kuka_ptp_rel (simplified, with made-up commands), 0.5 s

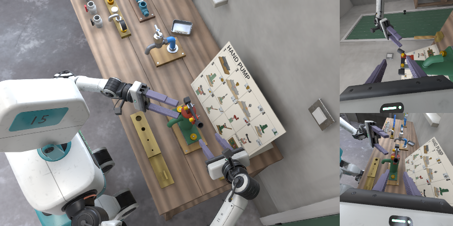R joints 100 62 -85 87 -45 74 -56, 516 -206 273, 14 76 -64, 98 -18 0, 50. L joints 24 28 -36 127 -137 26 -82, 475 -42 272, 56 -82 13, -3 -17 -98, 72. Torso joints 291. Base. Camera 212 -410 1375, 20 31 -93, 85 -53 1

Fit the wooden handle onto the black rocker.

R: PTP_REL {A1 -3.44, A2 8.69, A3 -3.40, A4 -3.82, A5 -0.87, A6 -3.16, A7 -5.60}
L: PTP_REL {A1 8.55, A2 18.47, A3 5.89, A4 1.82, A5 22.48, A6 -4.04, A7 -0.55}
L: GRIP(75.1)
